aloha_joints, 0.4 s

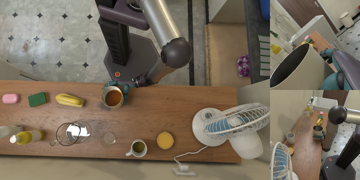R joints 52 81 -6 102 -90 73 -95, 68 -444 66, -27 -94 -23, -96 27 1, 96, tips 15 -24 117, 21 117 117, 4 118 119, -13 118 115, -28 113 96. Torso joints 779. Camera 222 -518 976, -6 16 -99, 94 33 -1
[0.900, 1.421, -0.109, 1.781, -1.569, 1.281, -1.659, 1.00, 0.015, -0.024, 0.117, 0.021, 0.117, 0.117, 0.004, 0.118, 0.119, -0.013, 0.118, 0.115, -0.028, 0.113, 0.096, 0.779]

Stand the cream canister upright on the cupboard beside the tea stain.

[0.849, 1.402, -0.073, 1.859, -1.527, 1.311, -1.602, 1.00, 0.015, -0.023, 0.117, 0.021, 0.117, 0.117, 0.004, 0.117, 0.119, -0.012, 0.118, 0.115, -0.028, 0.115, 0.095, 0.779]
